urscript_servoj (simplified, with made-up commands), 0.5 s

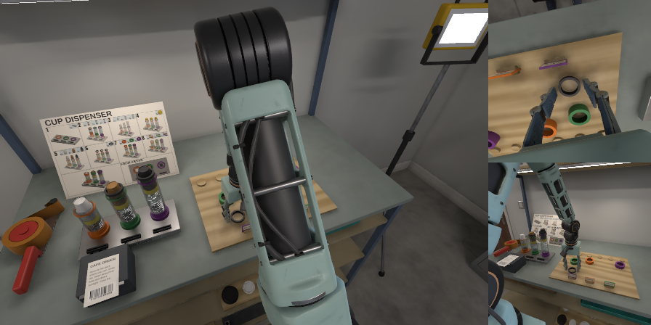R joints -5 33 -15 121 26 22 -36, 474 -56 38, 13 1 -99, -8 100 0, 65. Torso joints 396. Base. Camera -1 104 692, 71 -27 -65, -36 -93 0
servoj([-0.0819, 0.5694, -0.2632, 2.1039, 0.4568, 0.3917, -0.6317])
rq_move(136)
set_torso([0.396])
set_base([0.000, 0.000, 0.0000])

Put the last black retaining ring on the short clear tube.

servoj([-0.0807, 0.5660, -0.2596, 2.1118, 0.4595, 0.3776, -0.6344])
rq_move(182)
set_base([0.000, 0.000, 0.0001])
